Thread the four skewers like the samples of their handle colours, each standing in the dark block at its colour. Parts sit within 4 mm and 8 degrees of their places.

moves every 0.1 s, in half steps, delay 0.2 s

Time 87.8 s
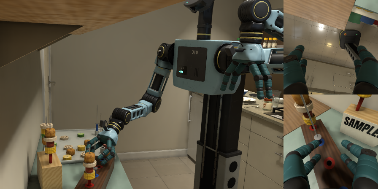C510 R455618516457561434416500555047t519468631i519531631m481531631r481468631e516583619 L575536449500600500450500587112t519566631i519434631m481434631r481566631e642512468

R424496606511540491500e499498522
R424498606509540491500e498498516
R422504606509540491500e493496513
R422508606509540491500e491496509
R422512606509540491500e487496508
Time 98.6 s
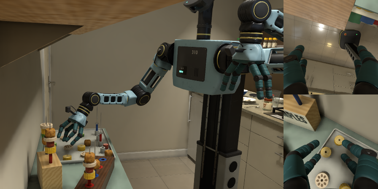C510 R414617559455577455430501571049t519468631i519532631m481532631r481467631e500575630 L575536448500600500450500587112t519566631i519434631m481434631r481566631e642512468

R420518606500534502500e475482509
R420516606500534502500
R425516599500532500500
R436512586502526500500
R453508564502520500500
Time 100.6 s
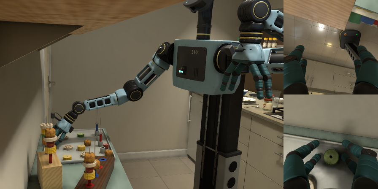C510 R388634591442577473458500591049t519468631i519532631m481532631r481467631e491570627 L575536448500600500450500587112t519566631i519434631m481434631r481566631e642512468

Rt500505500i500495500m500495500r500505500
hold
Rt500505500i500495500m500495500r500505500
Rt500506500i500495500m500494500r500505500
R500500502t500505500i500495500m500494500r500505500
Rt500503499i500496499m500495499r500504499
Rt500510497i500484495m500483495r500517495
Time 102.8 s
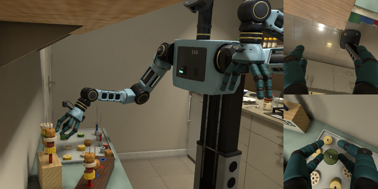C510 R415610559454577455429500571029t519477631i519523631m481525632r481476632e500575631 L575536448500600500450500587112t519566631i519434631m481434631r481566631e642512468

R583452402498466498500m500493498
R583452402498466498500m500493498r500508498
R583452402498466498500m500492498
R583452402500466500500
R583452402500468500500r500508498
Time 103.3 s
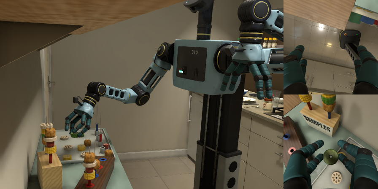C510 R433601538466577446415500553029t519477631i519523631m481525632r481476632e499576624 L575536448500600500450500587112t519566631i519434631m481434631r481566631e642512468

R583450404500468500500m500491497r500509497
R583452404498468498500
R581452404498468498500
R574456413498470498500m500490498r500510497
R564462428500474500500m500490498
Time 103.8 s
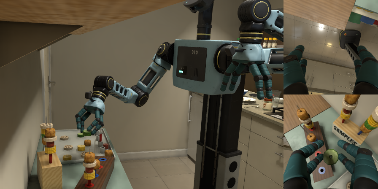C510 R450591517479577439405500532029t519477631i519523631m481524631r481476631e497574612 L575536448500600500450500587112t519566631i519434631m481434631r481566631e642512468

R547472450500482500500
hold
Rm500489497r500511497
hold
hold
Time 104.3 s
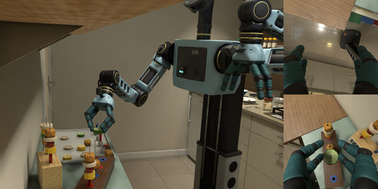C510 R461585504488577437402500518029t519477631i519523631m481524631r481476631e496572604 L575536448500600500450500587112t519566631i519434631m481434631r481566631e642512468

Rm500488497
R500498498r500512497
R497498476
R492500453
R489502443m500487497r500513497
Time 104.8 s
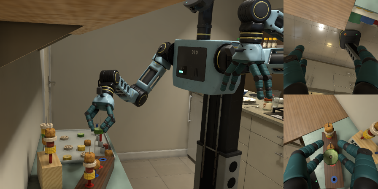C510 R461585502488577437402500518029t519477631i519523631m481524631r481476631e496572603 L575536448500600500450500587112t519566631i519434631m481434631r481566631e642512468

R492506445
R496510464
R498514484
R500518500m500486496r500514496
R500526504
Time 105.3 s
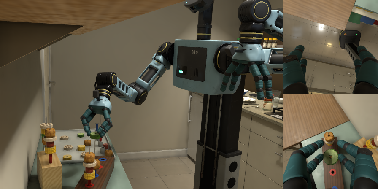C510 R459587493489577437402500518029t519477631i519523631m481524631r481476631e495568594 L575536448500600500450500587112t519566631i519434631m481434631r481566631e642512468

R500542504
R500558504r500515496e507510509
R500574504e509512511
R500584504m500485496r500515495
R501578506
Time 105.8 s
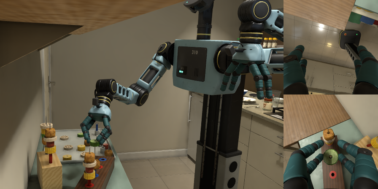C510 R459598493488577437402500518029t519477631i519523631m481524631r481476631e497570596 L575536448500600500450500587112t519566631i519434631m481434631r481566631e642512468

R503566506r500515495
R503540506m500485495
R502520504m500484495r500516495
hold
hold
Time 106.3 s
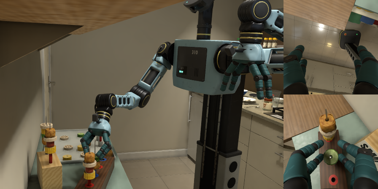C510 R459608493488577437402500518029t519477631i519523631m481524631r481476631e499572597 L575536448500600500450500587112t519566631i519434631m481434631r481566631e642512468

hold
Rt500494500i500506500m500490496r500510496
Rt500489500i500510500m500496497r500504497
Rm500497497r500503497
Rt500494500m500499498r500501498
Rm500500499r500500499
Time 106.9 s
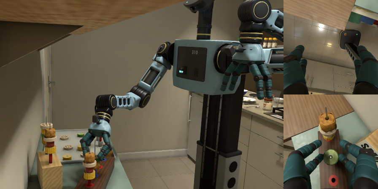C510 R459609493488577437402500518045t519469631i519530631m481525630r481475630e499572597 L575536448500600500450500587112t519566631i519434631m481434631r481566631e642512468

Rm500501500r500499500
R501496506m500503500r500498500
R505484522m500504501r500496501
R505470544m500505501r500495501
R499462575m500505501r500494501
R485466598500504500500m500504501
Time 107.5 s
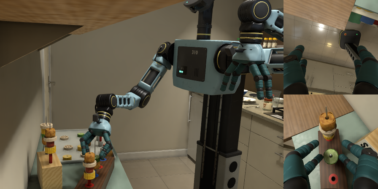C510 R460607496488577437402500518049t519467631i519532631m481529630r481472630e499573600 L575536448500600500450500587112t519566631i519434631m481434631r481566631e642512468

R467482613500506500500r500497501
R451502616500508498500
R443514615500510498500m500501500
R439520616500512500500
R437520616500512500500e497494581
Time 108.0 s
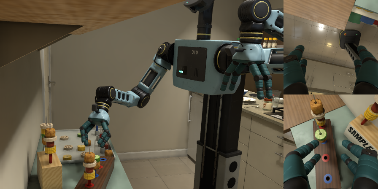C510 R453604517486577437403500522049t519467631i519532631m481532631r481467631e499576617 L575536448500600500450500587112t519566631i519434631m481434631r481566631e642512468

R437520616500510500500
R439522618500510500500
R441524618500512500500
R447528619502512500500
R452530620502512500500
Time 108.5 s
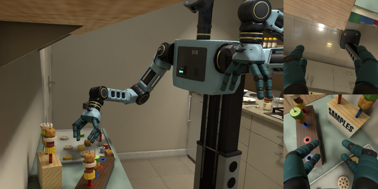C510 R439609541481576438405500530049t519467631i519532631m481533631r481467631e499575633 L575536448500600500450500587112t519566631i519434631m481434631r481566631e642512468

R460536621500512500500
R466538621500512500500
R472544622500510500500
R478546619502510500500
R486542602500510502500
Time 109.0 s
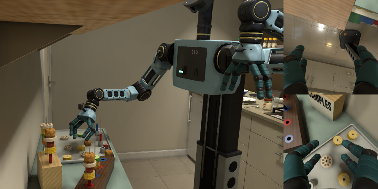C510 R430616566476576440408501538049t519467631i519532631m481533631r481467631e503572646 L575536448500600500450500587112t519566631i519434631m481434631r481566631e642512468

R491534582500508502500
R496520551
hold
hold
hold
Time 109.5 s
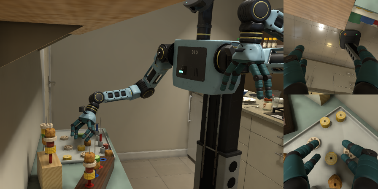C510 R428622581473576441409500542049t519467631i519532631m481533631r481467631e507570653 L575536449500600500450500587112t519566631i519434631m481434631r481566631e642512468

hold
hold
R504524504
R504550504
R504564502
R504558502
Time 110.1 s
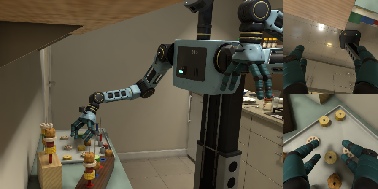C510 R428624582473576442409500542049t519467631i519532631m481533631r481467631e508571652 L575536449500600500450500587112t519566631i519434631m481434631r481566631e642512468

R502538502
hold
hold
hold
hold
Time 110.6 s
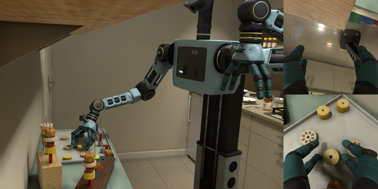C510 R428634581473576441409500542049t519467631i519532631m481533631r481467631e508573650 L575536448500600500450500587112t519566631i519434631m481434631r481566631e642512468

hold
Rt500505500i500495500m500495500r500505500
hold
Rt500505500m500495500r500505500
Rt500506500i500495500m500495500r500505500
Rt500505500i500496500m500495500r500505500
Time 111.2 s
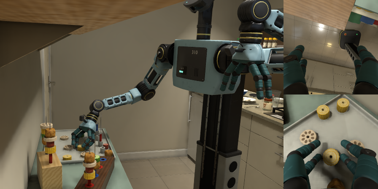C510 R428634581473576442409500542041t519471631i519528631m481529631r481471631e508573650 L575536448500600500450500587112t519566631i519434631m481434631r481566631e642512468

Rt500504500i500496500m500495500r500505500
Rt500507498i500490498m500490498r500511497
Rt500513495i500480493m500479493r500522492
R502484502t500499500i500500501m500498500r500502500
R502460500t500496501i500505502m500498500r500501500
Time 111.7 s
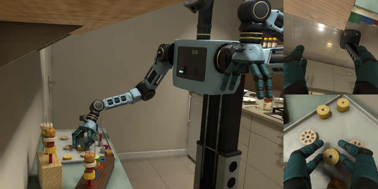C510 R428634581473576442409500542021t519481630i519518629m481525631r481476631e508573650 L575536448500600500450500587112t519566631i519434631m481434631r481566631e642512468

R498430486t500493503
R494406464500498500500m500497500r500503500
R495394440500496500500m500496500
R501396421m500495499
R513406406500494500500r500504499
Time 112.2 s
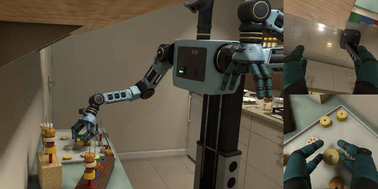C510 R428618575473577442409500541029t519477631i519522631m481525632r481475632e506571651 L575536449500600500450500587112t519566631i519434631m481434631r481566631e642512468

R528420396500494500500m500495499
R544432390500492500500m500495499r500505499
R553442387498492500500
R559448386498492500500m500494499r500506499
R563452386498492498500
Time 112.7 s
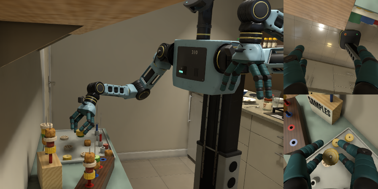C510 R433604555475577441407499538030t519477631i519523631m481525632r481475632e500572642 L575536448500600500450500587112t519566631i519434631m481434631r481566631e642512468

R563454386500492498500m500494498
R565456388500492500500m500493498r500507498
R565456388500492500500
R565456388498492500500e484498417
R565454388498490500500m500493498r500508498
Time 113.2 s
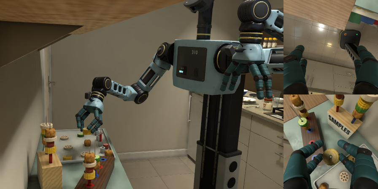C510 R447594531479577440406500533030t519477631i519523631m481524631r481475631e497574626 L575536448500600500450500587112t519566631i519434631m481434631r481566631e642512468

R563456388498490500500
R559460399m500492498
R550464414498494500500
R535474441r500509498
R521484469
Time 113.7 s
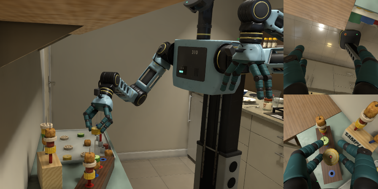C510 R460585507483577438404500527030t519477631i519523631m481524631r481475631e495572608 L575536448500600500450500587112t519566631i519434631m481434631r481566631e642512468

Rm500491498
hold
Rr500509498
Rr500510498
R500500498m500490497r500510497
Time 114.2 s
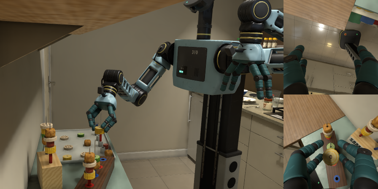C510 R462584504483577438404500527030t519477631i519523631m481524631r481476631e495572605 L575536448500600500450500587112t519566631i519434631m481434631r481566631e642512468

R493500477
R487500455r500510497
R484502446m500489497
R486504449
R490508467r500511497
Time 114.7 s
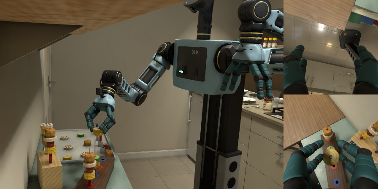C510 R460585497483577438404500526030t519477631i519523631m481524631r481476631e495570599 L575536448500600500450500587112t519566631i519434631m481434631r481566631e642512468

R496514484
R500520498m500488497
R502528504
R502552504
R500574504
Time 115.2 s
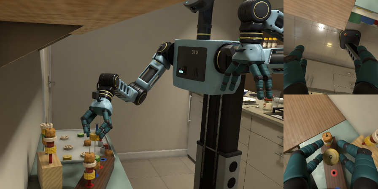C510 R459588493483577438404500526030t519477631i519523631m481524631r481476631e495569596 L575536448500600500450500587112t519566631i519434631m481434631r481566631e642512468

R500584504m500487497r500512497
R500578504
R500552504
hold
hold
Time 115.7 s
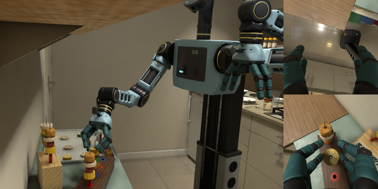C510 R459603493483577438404500526030t519477631i519523631m481524631r481476631e498572597 L575536448500600500450500587112t519566631i519434631m481434631r481566631e642512468

Rm500486496r500513497
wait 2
Rt500488500i500512500m500498498r500501498
Rt500485500i500515500m500504499r500495499
Rm500506499r500493499
Rm500508499r500492499
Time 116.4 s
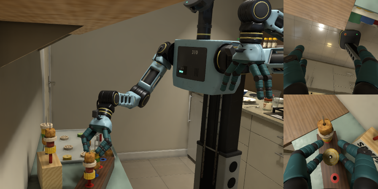C510 R459604493483577438404500526039t519472632i519527631m481525631r481475631e499572598 L575536448500600500450500587112t519566631i519434631m481434631r481566631e642512468

Rm500509500r500491500
Rm500508501r500493501
Rm500506501r500495501
hold
R504490514
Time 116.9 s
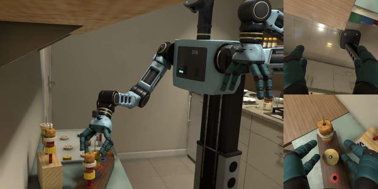C510 R459604493483577438404500526059t519462631i519537631m481535631r481465631e499572597 L575536448500600500450500587112t519566631i519434631m481434631r481566631e642512468

R510476531e493506527
R507468560500502500500
R498468587500504500500
R478482605500510500500
R459502612500514500500
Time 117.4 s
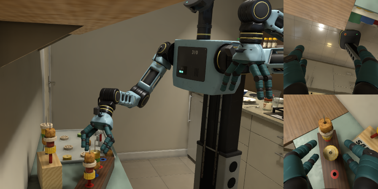C510 R460601499482576438404500527059t519462631i519537631m481537631r481463631e498574605 L575536448500600500450500587112t519566631i519434631m481434631r481566631e642512468

R445520611500518500500
R436530610500518500500
R434534610502520500500
R434534608502520500500e502496572
R436534610502520500500
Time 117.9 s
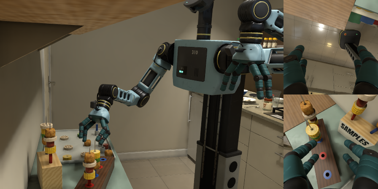C510 R448603523475576440408500538059t519462631i519537631m481537631r481463631e499576622 L575536448500600500450500587112t519566631i519434631m481434631r481566631e642512468

R436532610500520500500
R434532610500520500500
R434532608500520500500
R434532608500520500500
R434534610500520502500
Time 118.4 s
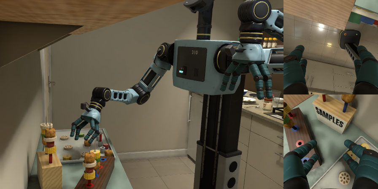C510 R436610543468577444413500550059t519462631i519537631m481537631r481463631e500575635 L575536448500600500450500587112t519566631i519434631m481434631r481566631e642512468

R436532610500520502500
R436534610500522500500
R436534610502522500500e498482534
R434532608502520500500
R441530600502518502500
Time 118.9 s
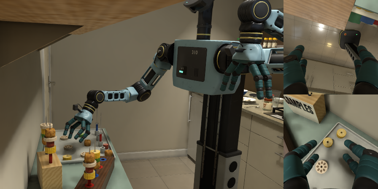C510 R422617566461576449421501562059t519462631i519537631m481537631r481463631e502572644 L575536448500600500450500587112t519566631i519434631m481434631r481566631e642512468

R451524584500516502500
R469518560500512502500
R482508534
hold
hold
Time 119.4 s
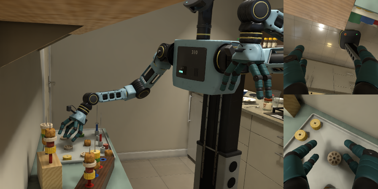C510 R411623583455577454429500570059t519462631i519537631m481537631r481463631e501570648 L574536449500600500450500587112t519566631i519434631m481434631r481566631e642512468

hold
hold
R502526500
R504552500
R504566500
R504560502
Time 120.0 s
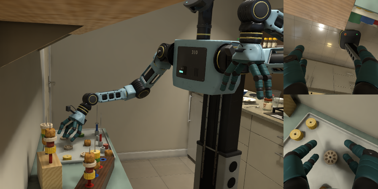C510 R410625584454576455429500571059t519462631i519537631m481537631r481463631e501570646 L575536449500600500450500587112t519566631i519434631m481434631r481566631e642512468

R502540502
hold
hold
hold
hold
